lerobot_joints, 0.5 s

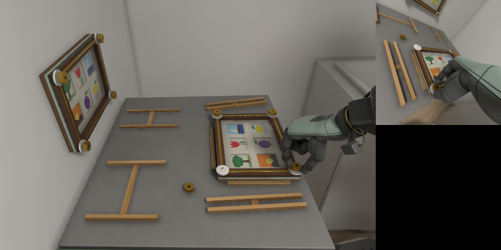R joints -56 -5 132 -33 -102 45, 378 259 834, 2 0 -100, 100 -6 2, 7, tips 14 38 149, 25 75 150, 8 54 84, -14 50 75. Torso joints 583. Base. Camera 186 765 1306, 63 -52 -58, -66 -75 -4
{"j1.pos": -55.7, "j2.pos": -5.2, "j3.pos": 131.6, "j4.pos": -32.9, "j5.pos": -101.9, "j6.pos": 45.0, "grip.pos": 6, "thumb_x.pos": 14.0, "thumb_y.pos": 38.0, "thumb_z.pos": 148.9, "index_x.pos": 24.9, "index_y.pos": 74.8, "index_z.pos": 150.2, "middle_x.pos": 8.1, "middle_y.pos": 53.9, "middle_z.pos": 84.1, "ring_x.pos": -13.6, "ring_y.pos": 50.3, "ring_z.pos": 74.8, "t1.pos": 582.7, "forward.pos": 0.0, "left.pos": 0.0, "turn_left.pos": 0.0}

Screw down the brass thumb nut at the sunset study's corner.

{"j1.pos": -55.7, "j2.pos": -5.1, "j3.pos": 131.6, "j4.pos": -32.9, "j5.pos": -102.0, "j6.pos": 45.1, "grip.pos": 12, "thumb_x.pos": 19.6, "thumb_y.pos": 34.0, "thumb_z.pos": 148.2, "index_x.pos": 21.9, "index_y.pos": 80.6, "index_z.pos": 149.2, "middle_x.pos": 8.1, "middle_y.pos": 53.9, "middle_z.pos": 83.2, "ring_x.pos": -13.5, "ring_y.pos": 50.3, "ring_z.pos": 74.0, "t1.pos": 582.7, "forward.pos": 0.0, "left.pos": 0.0, "turn_left.pos": 0.0}
